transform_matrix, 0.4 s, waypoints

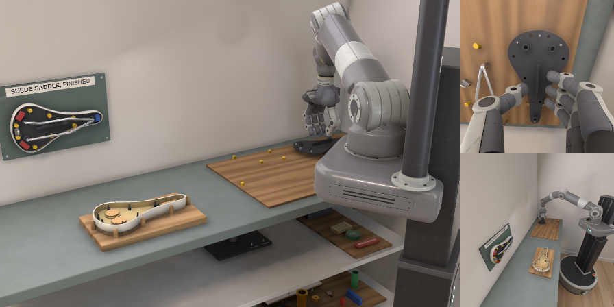R 396 -631 78, 0 0 -100, 85 -52 0, 34, tips 0 -30 176, 30 27 178, 0 27 178, -30 27 178. Base. Camera -241 1350 803, 42 -83 -37, -89 -46 -1
matrix: 0.522 0.853 -0.001 0.396 0.853 -0.522 0.003 -0.631 0.002 -0.003 -1.000 0.078; gripper: 0.034; thumb: 0.000 -0.030 0.176; index: 0.030 0.027 0.178; middle: 0.000 0.027 0.178; ring: -0.030 0.027 0.178
base: 0.000 0.000 0.000

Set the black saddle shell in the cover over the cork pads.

matrix: 0.516 0.857 0.000 0.396 0.857 -0.516 0.001 -0.632 0.001 0.000 -1.000 0.051; gripper: 0.021; thumb: 0.000 -0.023 0.176; index: 0.030 0.021 0.178; middle: 0.000 0.022 0.178; ring: -0.030 0.021 0.178
base: 0.000 0.000 0.001
